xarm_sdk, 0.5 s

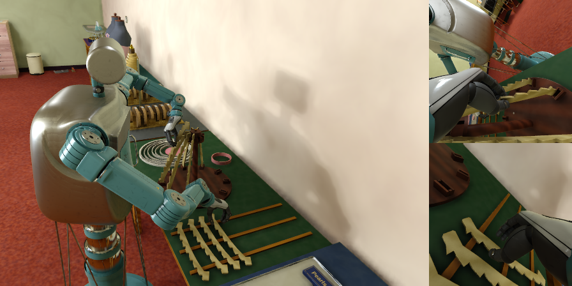R 482 12 49, 0 0 -100, 94 34 0, 32, tips 15 23 124, 21 71 125, 4 71 125. L 294 422 213, 29 -25 -93, 57 82 -4, 3, tips 15 -36 124, 22 -55 125, 4 -54 125. Base. Camera 341 -1077 950, 9 89 -44, 100 -8 4
right.set_servo_cartesian([482.3, 12.2, 49.1, -179.8, 0.1, 110.1])
right.set_gripper_position(286)
right.move_thumb(15.3, 23.4, 124.1)
right.move_index(20.7, 70.6, 125.2)
right.move_middle(3.9, 70.7, 124.8)
left.set_servo_cartesian([294.1, 422.0, 213.0, -177.4, 22.1, 146.3])
left.set_gripper_position(30)
left.move_thumb(15.5, -36.1, 124.0)
left.move_index(21.6, -54.5, 125.3)
left.move_middle(4.3, -54.3, 125.2)
base.move(0.0, 0.0, 0.0)

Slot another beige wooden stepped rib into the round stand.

right.set_servo_cartesian([482.4, 12.1, 36.0, -179.8, 0.1, 110.1])
right.move_thumb(15.5, 22.7, 123.9)
right.move_index(20.7, 70.5, 125.2)
left.set_servo_cartesian([296.9, 419.7, 209.6, -177.7, 21.2, 144.9])
left.set_gripper_position(4)
left.move_thumb(15.9, -38.8, 123.2)
left.move_index(21.5, -53.0, 124.8)
left.move_middle(4.4, -53.0, 124.5)
base.move(0.0, 0.1, 0.0)
